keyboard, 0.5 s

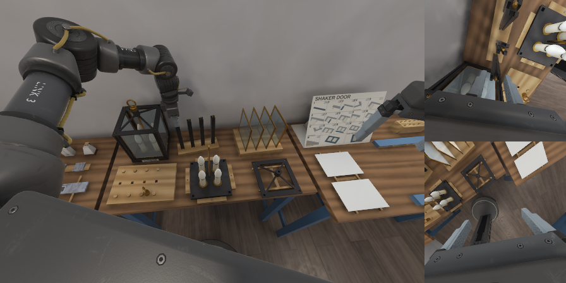R 392 268 215, 0 100 0, 97 0 -25, 110. L -172 532 541, 0 100 0, 22 0 -98, 38. Base. Head 14 52. Camera 774, 0 79 62, 100 0 0

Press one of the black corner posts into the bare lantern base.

L> f60
